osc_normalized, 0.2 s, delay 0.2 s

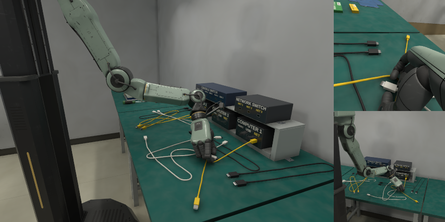R 618 -192 801, 33 -16 -93, -43 -90 0, 19, tips 22 30 128, 23 83 131, 7 52 89, -13 48 80. Base. Camera 392 -838 1211, 6 95 -30, 100 -7 -2

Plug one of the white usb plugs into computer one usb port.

[-0.011, 0.009, -0.005, 0.029, 0.037, -0.017, 0.81, 0.000, 0.000, 0.000, 0.000, 0.000, 0.000, 0.000, 0.000, 0.000, 0.000, 0.000, 0.000, 0.000, 0.000, 0.000]
